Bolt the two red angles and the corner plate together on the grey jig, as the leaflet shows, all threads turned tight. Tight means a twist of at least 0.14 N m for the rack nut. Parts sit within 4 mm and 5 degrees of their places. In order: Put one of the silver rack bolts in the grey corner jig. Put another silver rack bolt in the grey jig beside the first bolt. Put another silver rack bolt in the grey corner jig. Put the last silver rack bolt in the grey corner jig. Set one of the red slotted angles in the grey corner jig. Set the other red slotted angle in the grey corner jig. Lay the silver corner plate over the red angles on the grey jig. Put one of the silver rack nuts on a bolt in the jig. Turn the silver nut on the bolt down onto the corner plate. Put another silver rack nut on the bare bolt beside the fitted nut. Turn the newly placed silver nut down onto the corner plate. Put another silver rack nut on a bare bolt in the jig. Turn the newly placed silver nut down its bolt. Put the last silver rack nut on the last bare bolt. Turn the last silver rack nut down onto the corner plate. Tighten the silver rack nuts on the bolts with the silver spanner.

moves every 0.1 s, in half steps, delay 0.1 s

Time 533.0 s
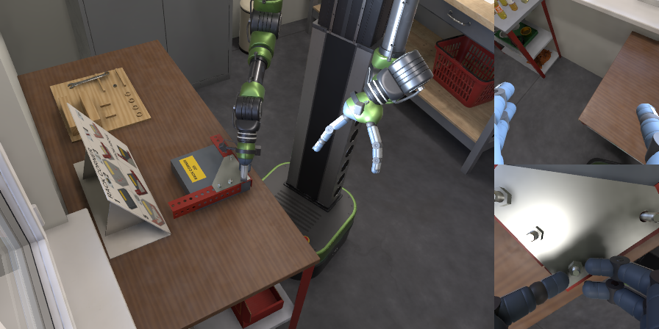C548 R513790499500600500507500600013t500484629i512516631m488513629e528710598 L569698435473577442416511553126t500575645i512426647m488426647e612709523

R499500504500464500500
R498500507502432499500m500501501
R499500509502402499500
R498498507499378498500
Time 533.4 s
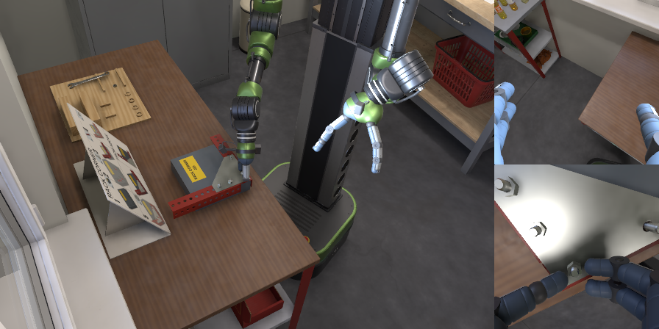C548 R513790499499600501488499599015t500483630i512516631m488515631e528710598 L569698435473577442416511553126t500575645i512426647m488426647e612709523

R497496505497360499500
R494496502497348497500
R494496502497344497500
R494496500497342497500
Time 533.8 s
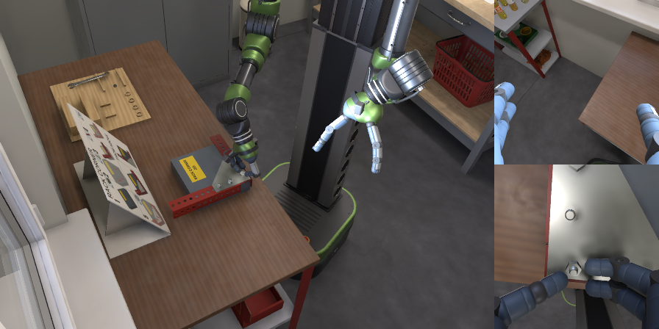C548 R512790500499600501426498567015t500483630i512516631m488515631e525709592 L569698435473577442416511553126t500575645i512426647m488426647e612709523

R494496500499342496500
R494496500499342498500
R494496500501342497500
R494498500502342499500
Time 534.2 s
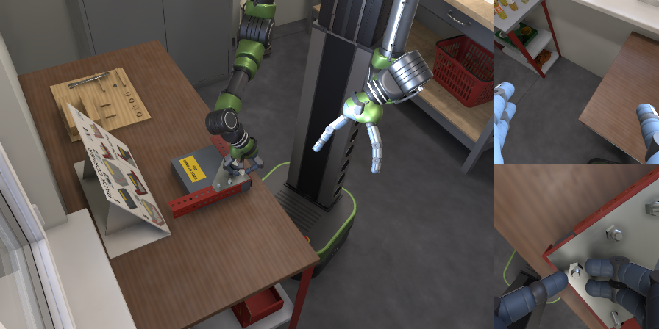C548 R511790500499600499400499502015t500483630i512516631m488515631e520705578 L569698435473577442416511553126t500575645i512426647m488426647e612709523

R496496499502342499500
R495496497502342499500
R497496497504344499500
R499496496503344501500
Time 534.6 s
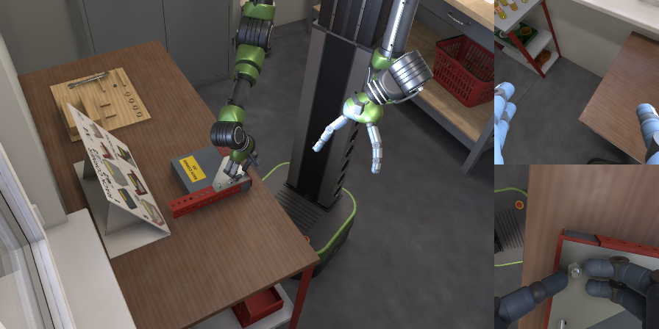C548 R510790499499600499438499421015t500483630i512516631m488515631e518699564 L569698435473577442416511553126t500575645i512426647m488426647e612709523

R501498496503344501500
R503498495503342501500
R503498495503342501500
R505498496503342501500
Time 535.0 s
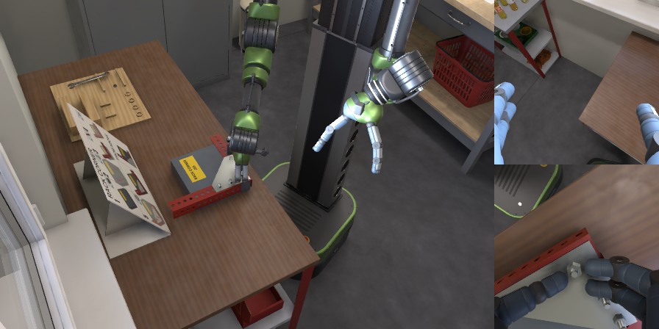C548 R510790498500600499515499401015t500483630i512516631m488515631e522696558 L569698435473577442416511553126t500575645i512426647m488426647e612709523

R506498498503342501500
R506498500501342502500
R507498502501342502500
R507498502501342502500
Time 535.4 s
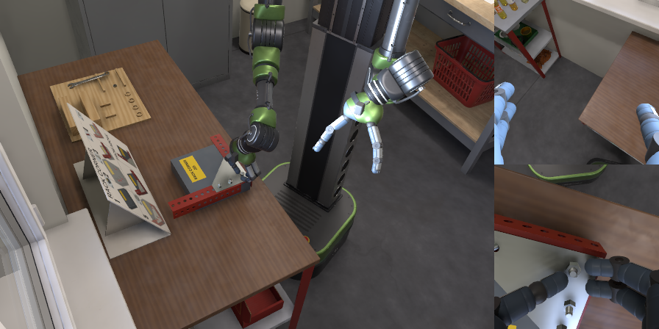C548 R511790497501600500583499444015t500483630i512516631m488515631e528700566 L569698435473577442416511553126t500575645i512426647m488426647e612709523

R508496504501342502500
R506496504499342503500
R506498506499344503500
R505498509498346501500
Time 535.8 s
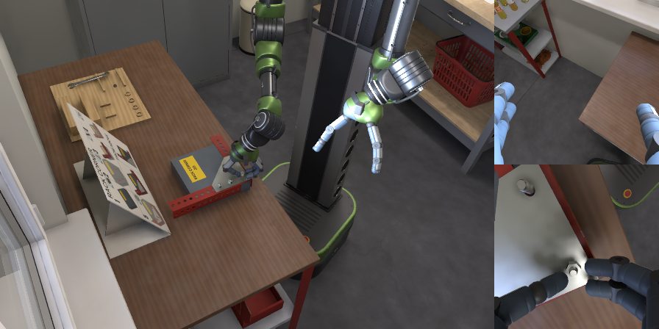C548 R512790497501600501599499512015t500483630i512516631m488515631e530706581 L569698435473577442416511553126t500575645i512426647m488426647e612709523

R503498508496362501500t500505500i500495500m500495500
R500496506496402501500
R499496503t500505500i500495500m500495500
R501498502496480501500t500506500i500495500m500495500
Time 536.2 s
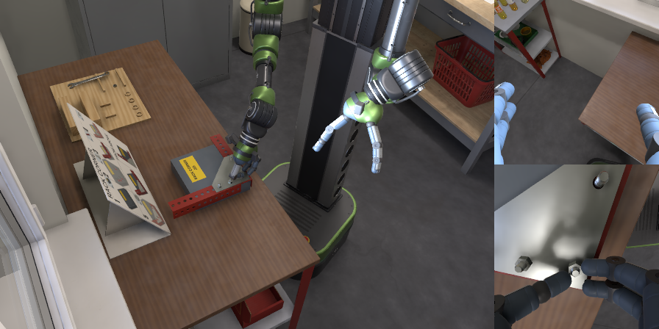C548 R512790498500600501562499578007t500487630i512512631m488512631e529709593 L569698435473577442416511553126t500575645i512426647m488426647e612709523

R501500502498496501500t500500499i500500499m500495500
R501500502500502500500m500495500
R499500503500516500500t500503499i500497499m500499499
R498500501500554500500t500505498i500496499m500499498
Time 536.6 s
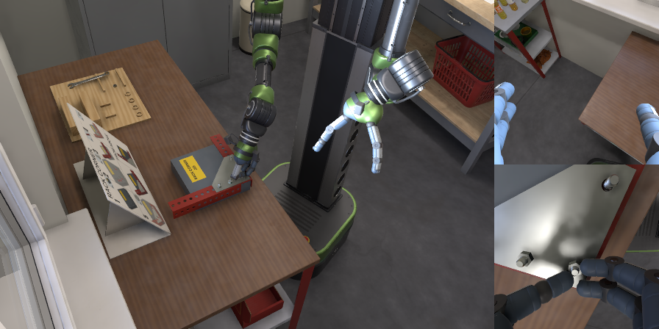C548 R512790498500600500558500581003t500489629i512512630m488507631e529709595 L569698435473577442416511553126t500575645i512426647m488426647e612709523

R496500499500594500500t500505498
R495500497500630500500t500504498i500495498
R493502498500652500500t500505498
R491502499501662502500t500505498m500499500
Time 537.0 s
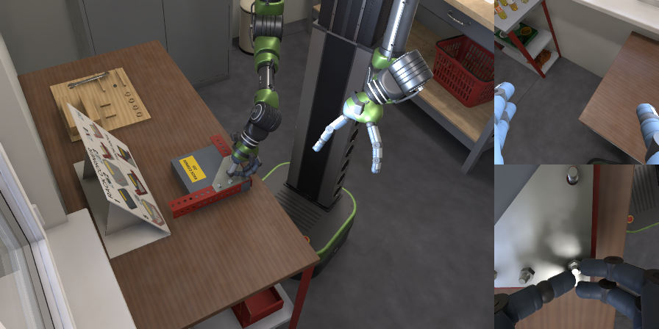C548 R512790497501600500588499547001t500490629i512511630m488506629e529708590 L569698435473577442416511553126t500575645i512426647m488426647e612709523

R491500503501668502500t500505497i500495498
R490500508501670504500
R490500509501670502500t500506497i500494497m500499499
R493500511503670501500
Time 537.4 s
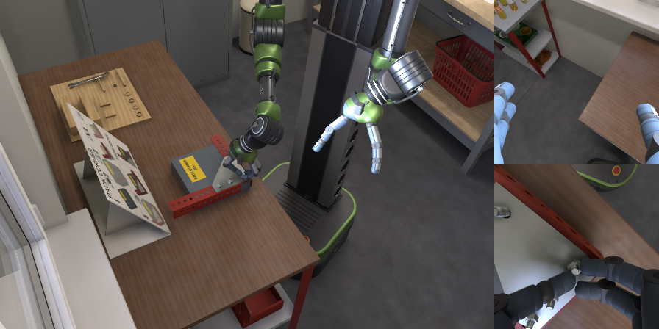C548 R511790497501600499593499463001t500491629i512511631m488505629e529704574 L569698435473577442416511553126t500575645i512426647m488426647e612709523

R494500513504670501500t500507496i500493496m500498498
R498500513504670499500
R501500515504670499500
R502500514502670499500
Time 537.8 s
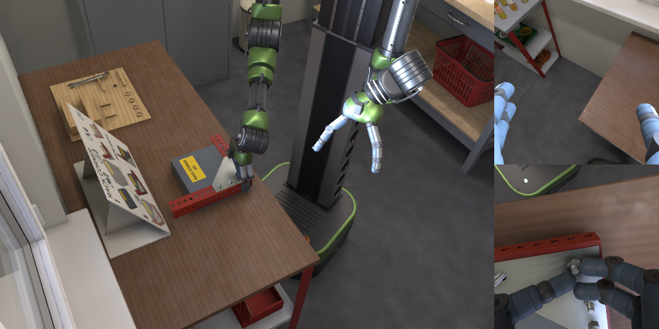C548 R509790498500600498541499409000t500491628i512512631m488504627e525698561 L569698435473577442416511553126t500575645i512426647m488426647e612709523

R504500513501670497500
R508500510501670497500
R509500510501670496500
R511500507501670496500
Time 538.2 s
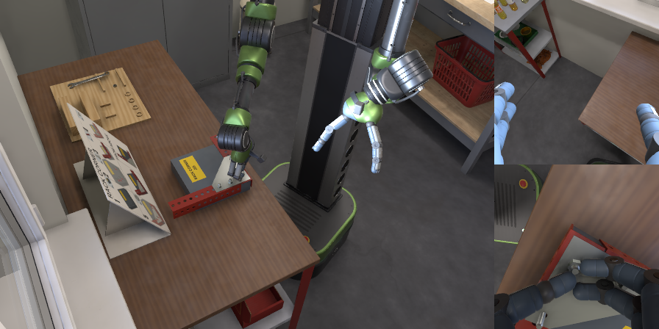C548 R509790500498600499447498415000t500491628i512512630m488503627e520697561 L569698435473577442416511553126t500575645i512426647m488426647e612709523

R512500504499670496500
R511500503499670496500
R513500500497670497500
R511500496497670497500
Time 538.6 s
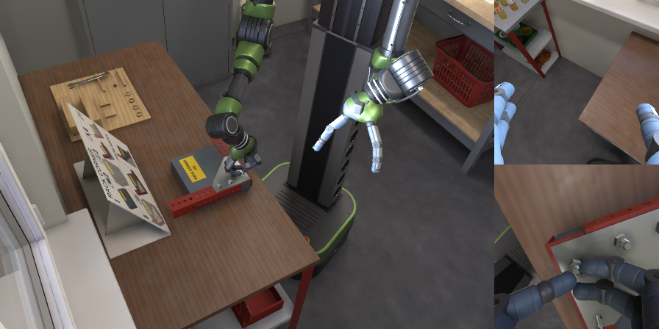C548 R511790501498600500401498486000t500491628i512512630m488503627e519703573 L569697435473577442416511553126t500575645i512426647m488426647e612709523

R511500496497670499500
R508500493497668499500
R506500494497666499500
R504500492495654497500
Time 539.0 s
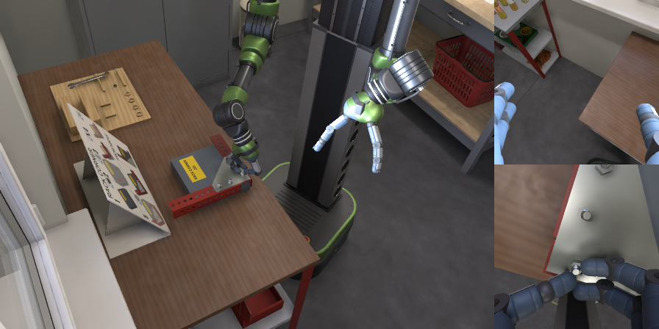C548 R512790500498600502426497567000t500491628i512512630m488503627e524708588 L570698435473577442416511553126t500575645i512426647m488426647e612709523

R502500493494638500500
R500500494494622500500t500505497
R501498496494592500500t500502499i500497499
R499498496494558500500t500499500i500501500m500501500
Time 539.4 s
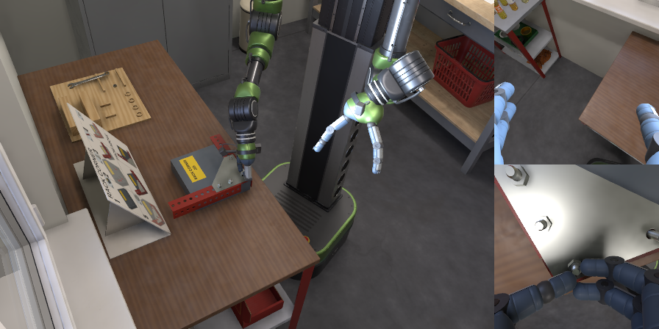C548 R513790499500600502481498598000t500491628i512512631m488503627e528709596 L570698435473577442416511553126t500575645i512426647m488426647e612709523

Rt500498500i500502500m500502500
Rt500496500i500504500m500504500
Rt500495500i500505500m500505500
Rt500495501i500503500m500508502
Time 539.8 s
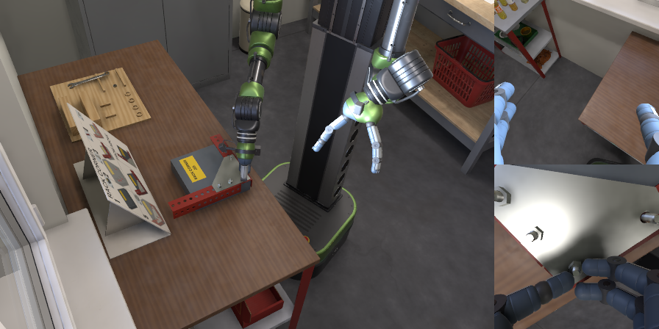C548 R513790499500600500506500600004t500488628i512515631m488506627e528710598 L569698435473577442416511553126t500575645i512426647m488426647e612709523

Rt500496501i500501500m500508503
Ri500499500
R501500502500498500500m500504502
R499500504500474500500
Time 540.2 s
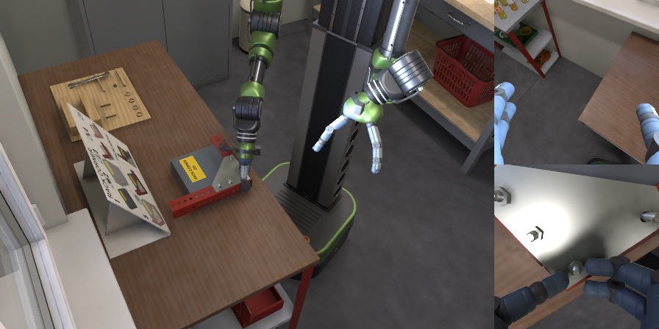C548 R513790499500600500507500600013t500484629i512516631m488514630e528710598 L569698435473577442416511553126t500575645i512426647m488426647e612709523

R498500507502442499500
R499498509502412499500
R498498507500384500500m500501500
R497498505497364499500
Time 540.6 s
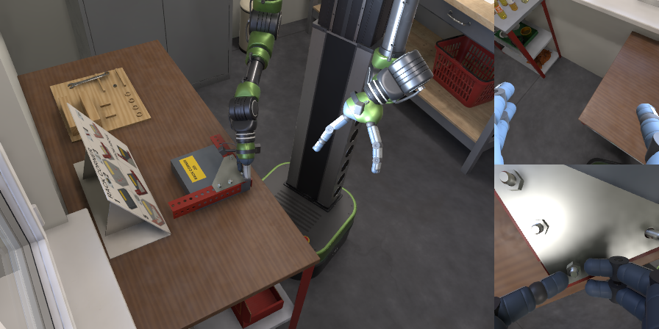C548 R512790500500600502479498598014t500484629i512516631m488515630e528709597 L569698435473577442416511553126t500575645i512426647m488426647e612709523

R497496503497350499500
R496496501497344497500
R494496500497342497500
R492496501499342496500
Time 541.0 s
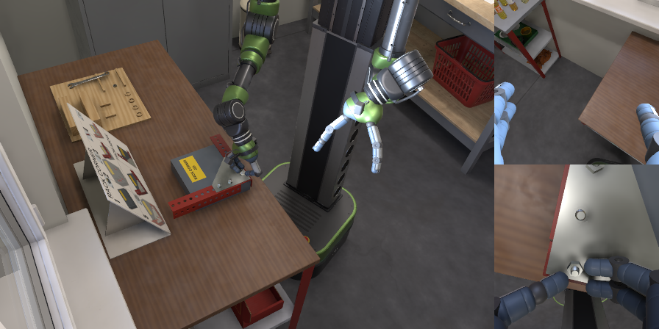C548 R512790500499600501423498564014t500484629i512516631m488516630e524708590 L569698435473577442416511553126t500575645i512426647m488426647e612709523

R492496503499342498500
R494496502501342497500
R494496500502342499500
R495496497502342499500
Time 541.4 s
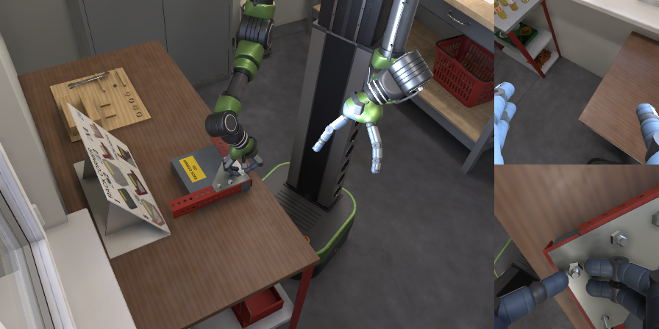C548 R511790500499600499401499488014t500484629i512516631m488516630e519704576 L569698435473577442416511553126t500575645i512426647m488426647e612709523

R497496497502342499500
R497496497504344499500
R499498496504344499500
R501498496503344501500
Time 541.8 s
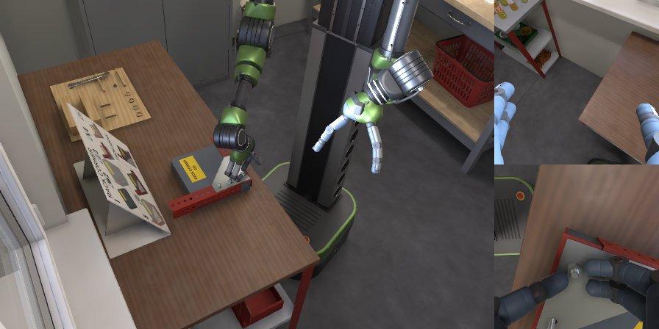C548 R510790499499600499450499413014t500484629i512516631m488514630e519698562 L569698435473577442416511553126t500575645i512426647m488426647e612709523

R500498494503342501500
R503498495503342501500
R503496497503342501500
R506498498503342501500
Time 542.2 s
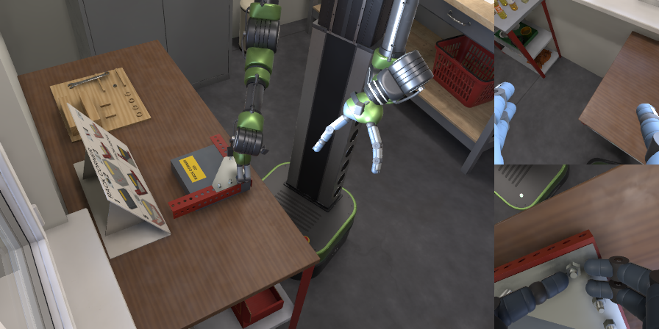C548 R510790498500600499519499402014t500484629i512516631m488515630e523696559 L569698435473577442416511553126t500575645i512426647m488426647e612709523

R506498500501342502500
R506498500501342502500
R507498502501342502500
R506498504501342502500
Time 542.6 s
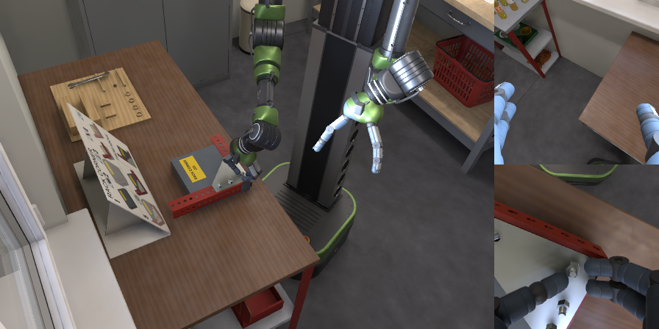C548 R511790497501600500585499447014t500484629i512516631m488516630e528702568 L569698435473577442416511553126t500575645i512426647m488426647e612709523

R508498504499342503500
R506496506499344503500
R507496508499346503500
R505496509498352501500t500503500i500497500m500497500
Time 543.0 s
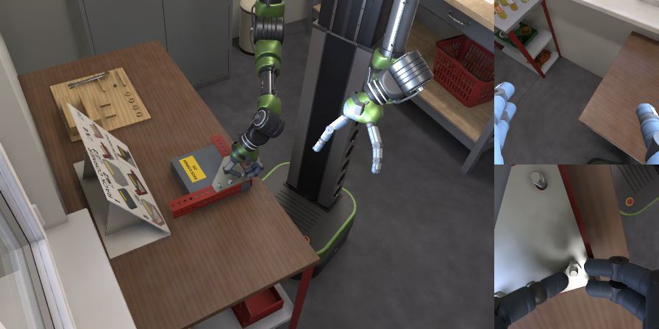C548 R512790497501600501593499536014t500484629i512516631m488516630e530707583 L569698435473577442416511553126t500575645i512426647m488426647e612709523

R502498506496390501500t500504500i500495500m500495500
R499498503496434501500t500504500i500495500
Rt500504500i500495500m500495500
R500498500498492501500t500504500i500498500m500495500
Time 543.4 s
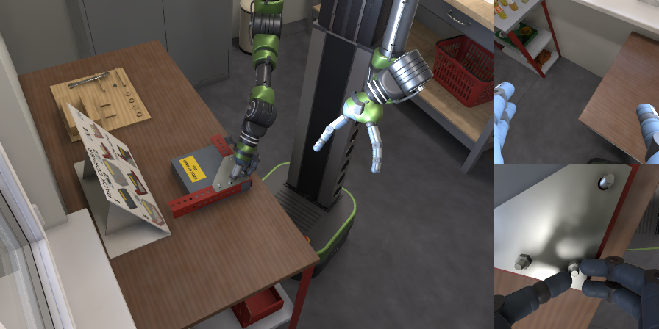C548 R512790498500600501560499580006t500487629i512512631m488511630e529709594 L569698435473577442416511553126t500575645i512426647m488426647e612709523

Rt500502500i500500499m500495500
R499500503500508500500t500499500i500500499m500495500
R499500503500542500500t500501500i500498499m500500499
R496500501500582500500t500503499i500496499m500500499
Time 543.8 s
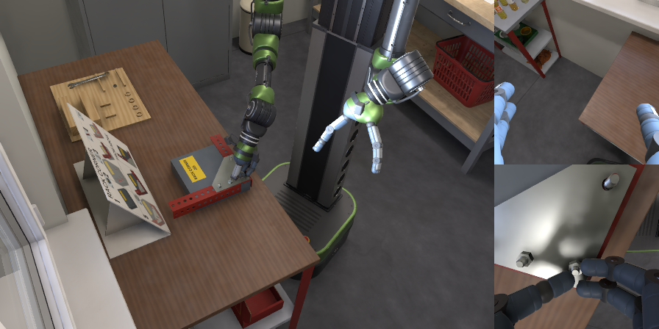C548 R512790498500600500560500580002t500489629i512512631m488506630e529709595 L569698435473577442416511553126t500575645i512426647m488426647e612709523

R496500499500622500500t500503498
R493500498500646500500
R491502499499660503500t500503499i500497499m500499500
R490500501499666503500t500504498i500496498
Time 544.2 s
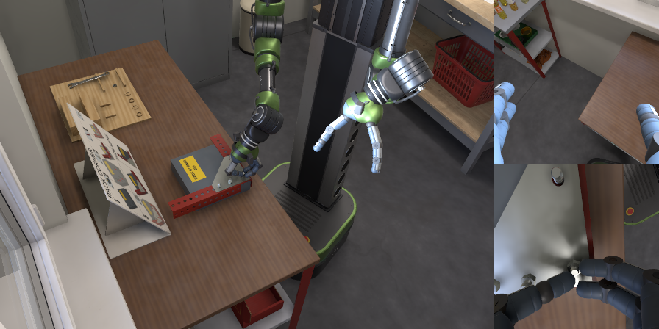C548 R512790497501600500594499533001t500490628i512511631m488506629e529708587 L569698435473577442416511553126t500575645i512426647m488426647e612709523

R489500504501668502500m500499499
R490500508503670501500t500505498i500495498m500499499
R490500509503670501500m500498499
R494500513504670501500i500494497
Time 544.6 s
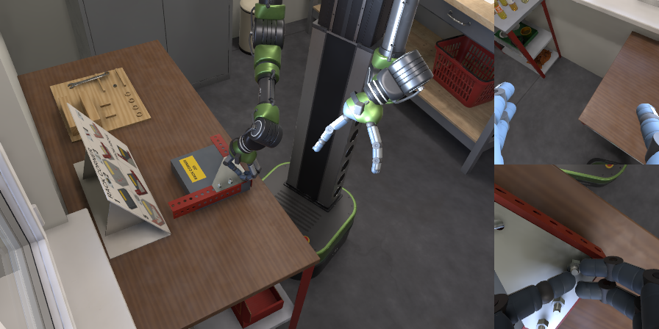C548 R510790497501600499586499449001t500490628i512511631m488505629e529703571 L569698435473577442416511553126t500575645i512426647m488426647e612709523

R496500514504668499500t500506497
R498500513504668499500
R501500515502668499500t500507496i500493496m500498499
R504500513501670497500
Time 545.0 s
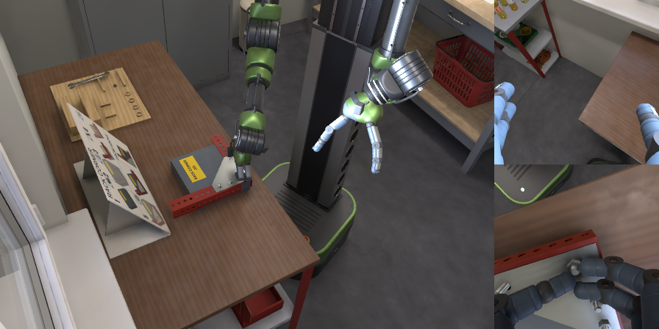C548 R509790498499600499516499401000t500490628i512511631m488504628e524697559 L569698435473577442416511553126t500575645i512426647m488426647e612709523

R506500513501670497500
R508500510499670496500
R509500508499670496500
R510500505499670496500
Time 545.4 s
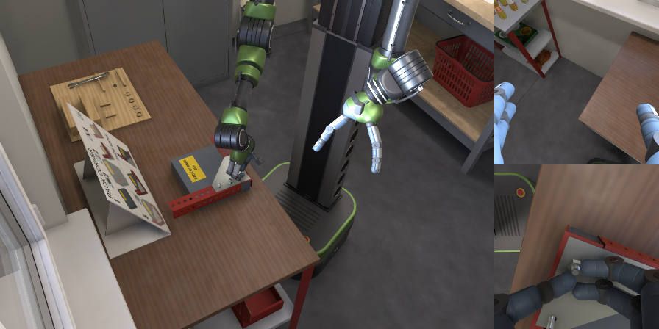C548 R509790500498600500435499424000t500491628i512512631m488502628e519698562 L569698435473577442416511553126t500575645i512426647m488426647e612709523

R511500503499670496500
R513500500499670496500
R512500498497670497500
R511500496497670499500
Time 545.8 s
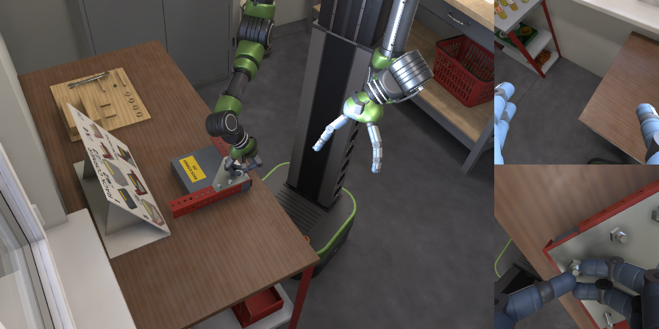C548 R511790501498600501400498491000t500491628i512512631m488502628e519704575 L569698435473577442416511553126t500575645i512426647m488426647e612709523

R509500495496670499500
R506500494496668499500
R506500492494658500500
R504500492494642500500t500506498i500491496
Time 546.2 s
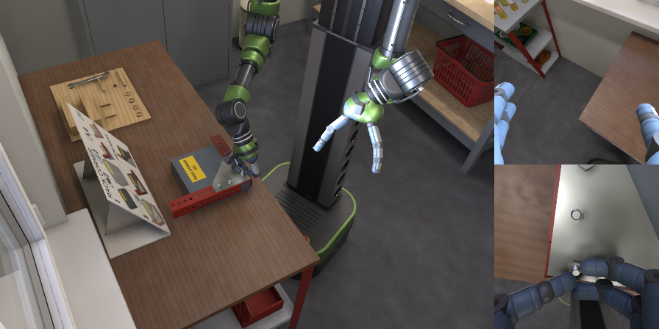C548 R512790500499600503437497578000t500491628i512512631m488502628e525708590 L570698435473577442416511553126t500575645i512426647m488426647e612709523

R502500493494626500500
R500498494494600500500t500503499i500495498
R499500496494568500500t500500499i500500499
Rt500498500i500502500m500502500
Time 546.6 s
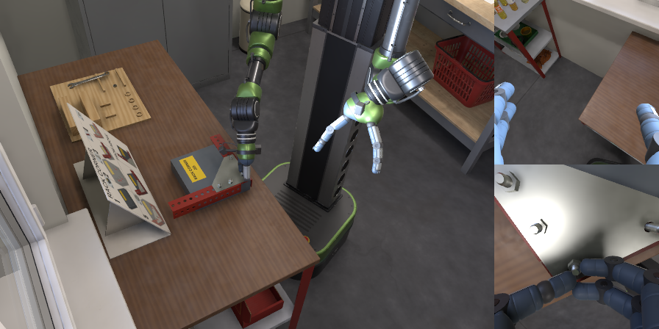C548 R513790499500600502496498600000t500491628i512512631m488502628e528709597 L569698435473577442416511553126t500575645i512426647m488426647e612709523

Rt500497500i500503500m500503500
Rt500495500i500505500m500505500
Rt500494500m500509501
Rt500496501i500501500m500509502
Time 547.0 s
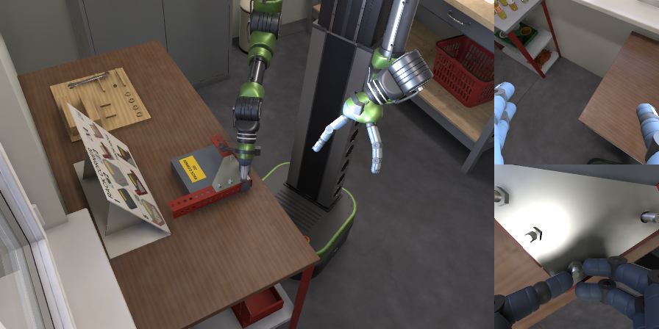C548 R513790499500600500507500600006t500487628i512515631m488506628e528710598 L569698435473577442416511553126t500575645i512426647m488426647e612709523

Rm500508502
Rt500499501m500505502
R501498502500482500500
R499498504500452500500
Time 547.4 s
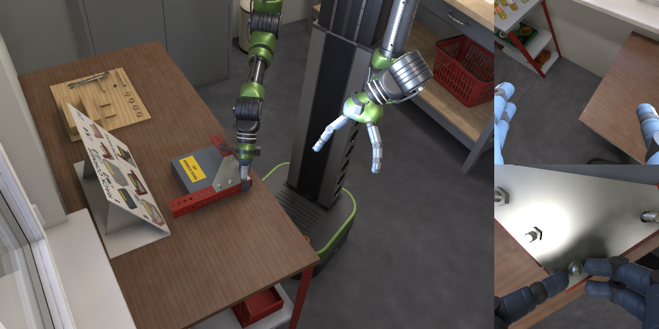C548 R513790499500600500507500600014t500484629i512516631m488515630e528710598 L569698435473577442416511553126t500575645i512426647m488426647e612709523

R498498507500420500500
R498498507500392500500
R498498507500370500500
R497498503497354499500
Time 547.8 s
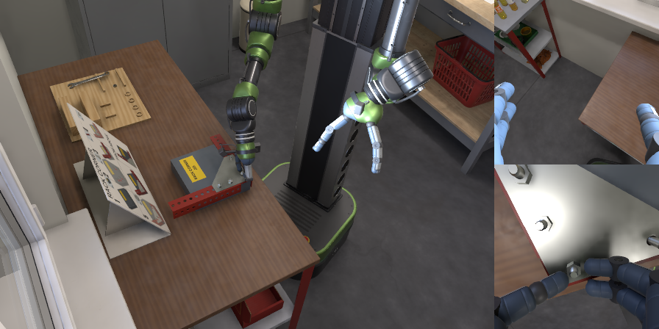C548 R512791500499600502468498595014t500484629i512516631m488515630e527709597 L569698435473577442416511553126t500575645i512426647m488426647e612709523

R495498504497346497500
R494496502497342497500
R494496502499342496500
R494496500499342498500
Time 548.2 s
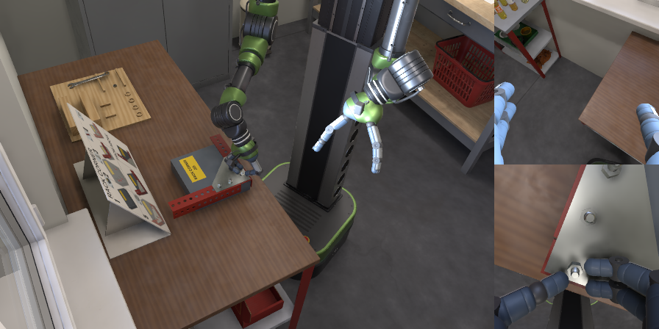C548 R512791500499600500410499544014t500484629i512516631m488515630e523708587 L569698435473577442416511553126t500575645i512426647m488426647e612709523

R492496501501342497500
R494496500502342499500
R494496500502342499500
R496496499502342499500
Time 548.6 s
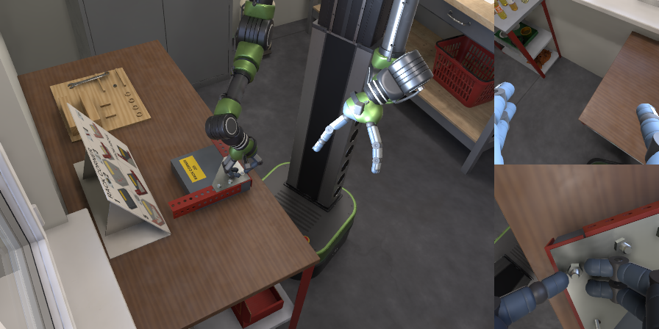C548 R510791500499600499407499464014t500484629i512516631m488515630e519703573 L569698435473577442416511553126t500575645i512426647m488426647e612709523

R497496497504342499500
R499496496504342499500
R500496494503342501500
R500498494502344499500
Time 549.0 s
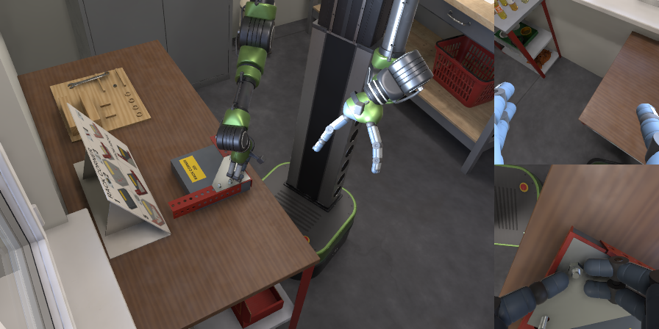C548 R510790499500600499463499407013t500484629i512516631m488514630e519697560 L569698435473577442416511553126t500575645i512426647m488426647e612709523

R503498495503342501500
R503498495503342501500
R505498496501342502500
R506498498501342502500
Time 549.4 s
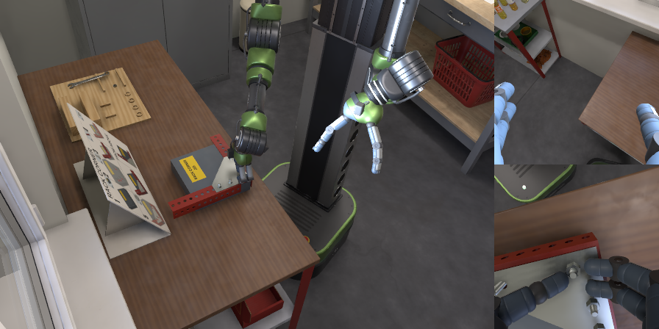C548 R510790497500600499543499410014t500484629i512516631m488515630e524697559 L569698435473577442416511553126t500575645i512426647m488426647e612709523

R506498500501342502500
R507498502501342502500
R506498504501344502500
R508498504501344502500
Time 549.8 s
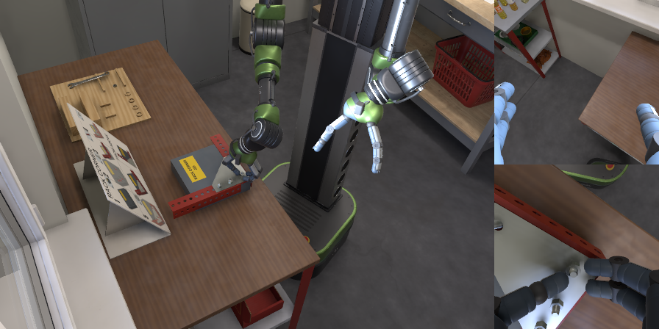C548 R511791497501600500595499470014t500484629i512516631m488515630e529703571 L569698435473577442416511553126t500575645i512426647m488426647e612709523

R506498506499344503500
R506496506499344503500
R505496509496346501500i500499500m500499500
R502496506496376501500t500504500i500495500m500495500
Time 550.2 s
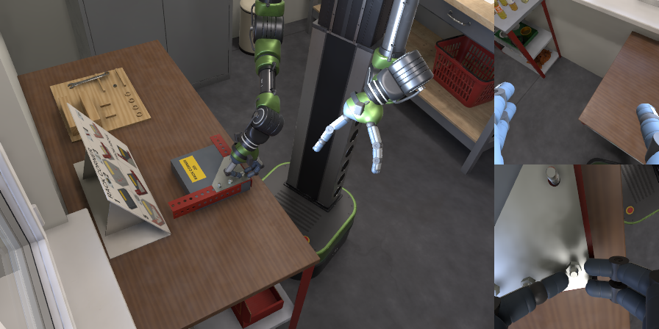C548 R512791497501600501592499540014t500484629i512516631m488515630e530708586 L569698435473577442416511553126t500575645i512426647m488426647e612709523

hold
Rt500505500i500495500m500495500
Rt500505500i500495500m500495500
R501500502498498501500i500500499m500495500
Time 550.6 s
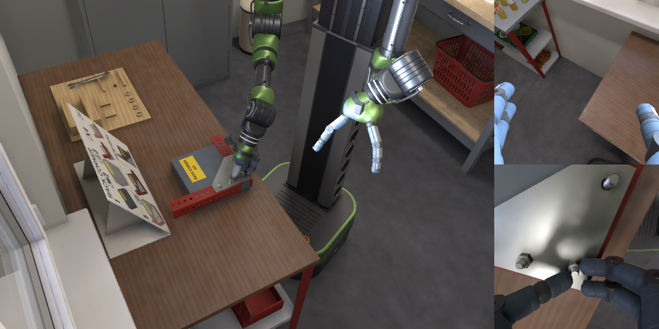C548 R512790498500600500560500580006t500488629i512512631m488511630e529709594 L569698435473577442416511553126t500575645i512426647m488426647e612709523

R501500502500502500500t500499500i500500499m500495500
R501500502500530500500t500501499i500497498m500500499
R498500501500570500500t500504498i500494498m500499499
R496500499500610500500t500505497i500494498m500499498
